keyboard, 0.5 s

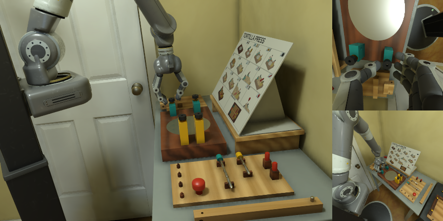R -18 337 1022, 0 100 0, -99 0 -11, 35, tips 0 -31 176, 30 28 178, 0 28 178, -30 28 178. Base. Camera 461, -4 36 93, 99 11 0

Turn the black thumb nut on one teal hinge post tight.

> f2 e4 x13 thumb 0 5 0 index 0 -5 0 middle 0 -7 0 ring 0 -5 0
